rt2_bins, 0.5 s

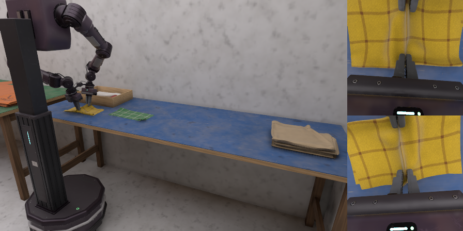R 333 21 38, -27 0 -96, -1 100 0, 9. L 230 16 37, 28 1 -96, 1 -100 0, 2. Base. Camera -946 -1266 576, 85 39 -35, 41 -91 0

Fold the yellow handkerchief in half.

0 128 128 134 128 128 128 245 128 128 134 128 128 128 255 128 128 128
